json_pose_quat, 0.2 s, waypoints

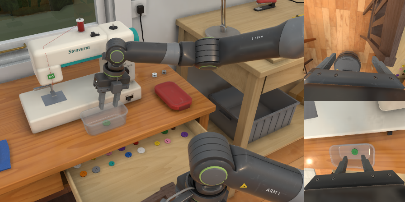R 551 -652 848, 19 -7 -98, -98 -1 -19, 42. L 594 -81 932, 0 0 -100, 0 -100 0, 110. Camera 843 166 1511, -39 -69 -60, -87 49 0
{"right": {"position": [0.551, -0.652, 0.848], "rotation": [0.041, -0.703, 0.704, -0.092], "gripper": 0.042}, "left": {"position": [0.594, -0.081, 0.932], "rotation": [0.000, -1.000, -0.002, 0.002], "gripper": 0.110}}

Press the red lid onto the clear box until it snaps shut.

{"right": {"position": [0.507, -0.656, 0.859], "rotation": [0.045, -0.703, 0.704, -0.089], "gripper": 0.082}, "left": {"rotation": [0.000, -1.000, -0.002, 0.001]}}
